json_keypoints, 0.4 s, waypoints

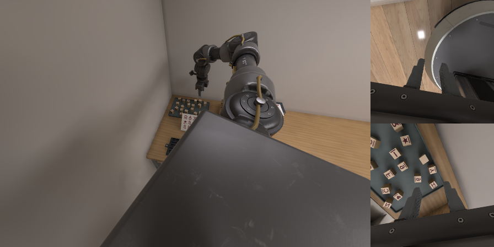R 381 -752 988, 2 -20 -98, 10 -98 20, 43. L 73 254 480, 0 0 -100, 0 -100 0, 30. Base. Head -58 53. Camera 89 -63 1572, 32 -51 -79, -85 -53 0
{"right": {"points": [378.7, -728.3, 1105.5, 377.7, -721.2, 981.7, 384.1, -782.5, 994.0]}, "left": {"points": [73.7, 253.7, 599.8, 73.2, 229.2, 479.7, 73.2, 279.2, 480.0]}, "base": [0.0, 0.0, 0.000], "head": [-1.010, 0.919]}

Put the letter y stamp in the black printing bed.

{"right": {"points": [384.8, -746.7, 1037.9, 384.2, -740.7, 914.0, 390.7, -801.8, 926.9]}, "left": {"points": [73.8, 253.6, 599.7, 73.2, 229.1, 479.7, 73.3, 279.1, 479.8]}}
